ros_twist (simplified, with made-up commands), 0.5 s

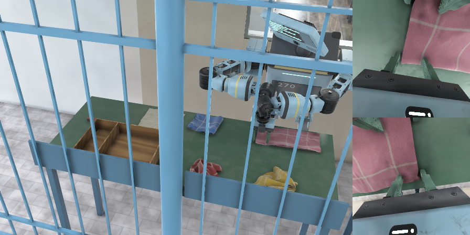R 406 -139 17, 4 5 -100, 3 -100 -5, 48. L 518 -135 17, -2 3 -100, -3 100 3, 56. Base. Camera 2028 -111 1170, -78 -24 -58, -29 96 0

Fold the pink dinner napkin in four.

right_twist: {linear: {x: 0.000, y: 0.000, z: -0.010}, angular: {x: 0.00, y: 0.00, z: 0.00}}
right_gripper: {position: 0.048}
left_twist: {linear: {x: 0.000, y: 0.001, z: -0.010}, angular: {x: 0.00, y: 0.00, z: 0.00}}
left_gripper: {position: 0.056}
cmd_vel: {linear: {x: 0.000, y: 0.000}, angular: {z: 0.000}}
